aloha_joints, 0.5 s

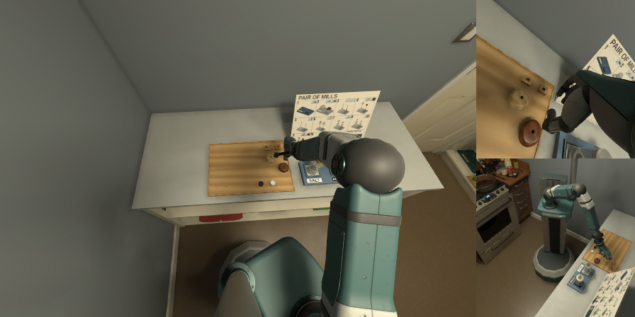R joints -56 53 98 -8 1, 386 517 110, -1 1 -100, 57 82 0, 20, tips 17 22 107, 17 72 108, 6 43 74. Torso joints 772. Base. Head 62 62. Camera -30 230 885, 22 42 -88, 88 -47 0
[-0.982, 0.922, 1.715, -0.138, 0.024, 0.21, 0.017, 0.022, 0.107, 0.017, 0.072, 0.108, 0.006, 0.043, 0.074, 0.772, 0.000, 0.000, 0.000, 1.083, 1.081]

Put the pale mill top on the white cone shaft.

[-1.067, 1.012, 1.650, -0.162, 0.005, 0.21, 0.017, 0.022, 0.107, 0.017, 0.072, 0.108, 0.006, 0.043, 0.074, 0.772, 0.000, 0.000, 0.000, 1.082, 1.081]
